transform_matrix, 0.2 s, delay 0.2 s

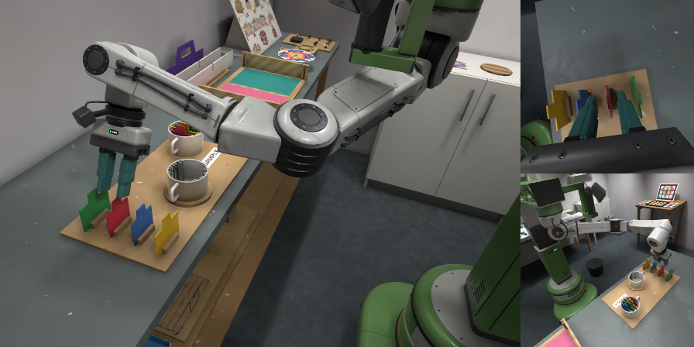R 836 354 114, 2 42 -91, 100 -6 0, 32. Camera 448 833 579, 18 -79 -58, -96 -28 9
matrix: 0.052 0.998 0.021 0.836 0.904 -0.057 0.425 0.354 0.425 -0.003 -0.905 0.114; gripper: 0.032

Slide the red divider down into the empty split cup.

matrix: 0.053 0.998 0.022 0.836 0.903 -0.057 0.425 0.354 0.426 -0.002 -0.905 0.086; gripper: 0.015
